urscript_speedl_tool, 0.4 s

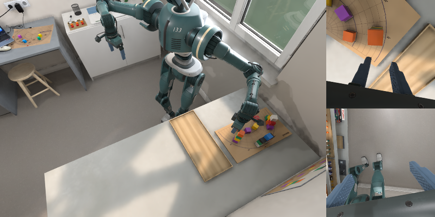R -307 695 880, 0 100 0, -72 0 70, 110. L 384 891 440, 0 100 0, -64 0 -77, 37. Base. Camera 1050, -3 83 55, 100 3 0

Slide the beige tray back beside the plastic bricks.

speedl(in_tool([0.000, 0.000, 0.000, 0.00, 0.00, 0.00]), a=5) # right
rq_move(0) # right
speedl(in_tool([-0.160, 0.080, 0.141, 0.02, 0.01, 0.65]), a=5) # left
rq_move(209) # left
set_base([0.000, 0.000, 0.000])
